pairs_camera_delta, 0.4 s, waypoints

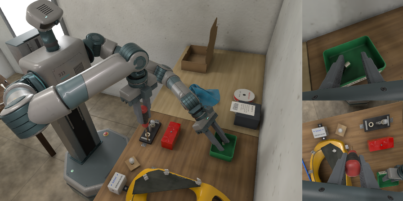R -26 63 790, 9 74 67, 69 -54 49, 29. L 337 205 980, 62 78 8, -64 56 -53, 44. Base. Camera 875, -9 -73 -67

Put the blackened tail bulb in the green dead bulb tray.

R: position x=+0 y=+0 z=+0 grip=-10 | L: position x=-20 y=-44 z=-34 rotation rx=+0.1 ry=+0.5 rz=+0.6 | base forward=+0 left=+0 turn_left=+0.0
